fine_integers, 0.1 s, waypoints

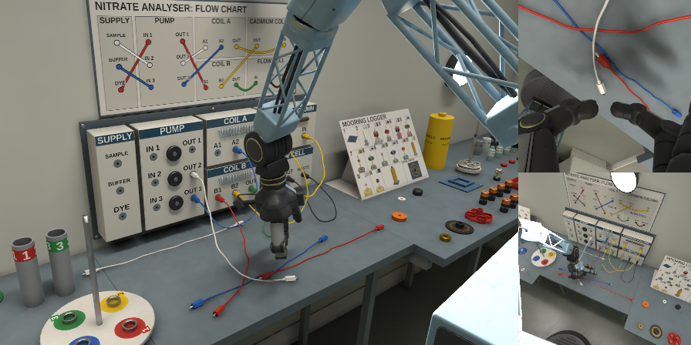R 623 19 92, -10 -15 -98, 62 -78 5, 16, tips 0 -21 158, 30 124 157, 0 18 160, -30 125 156. Base. Camera 13 701 652, 67 -65 -37, -68 -73 3
62331,1902,9188,28584,9940,-2212,1572,0,-2073,15809,3034,12444,15718,0,1829,16008,-3034,12452,15649,0,0,0

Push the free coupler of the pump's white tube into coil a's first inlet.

61842,1690,7584,28535,10167,-2194,1638,0,-2148,15820,3034,12400,15765,0,1818,16016,-3034,12379,15722,17,0,4
